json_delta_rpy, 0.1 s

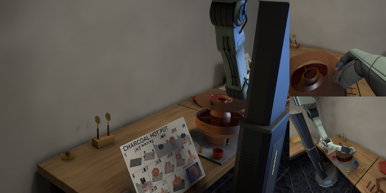R 220 -479 296, 16 33 -93, 95 -32 5, 11, tips 19 42 148, 28 74 150, 5 69 150, -16 66 145. Base. Camera -448 1199 872, 57 -75 -34, -79 -61 2

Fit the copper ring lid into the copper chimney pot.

{"arm": {"position": {"x": 0.7, "y": -0.2, "z": -16.6}, "grip": 0.00}}
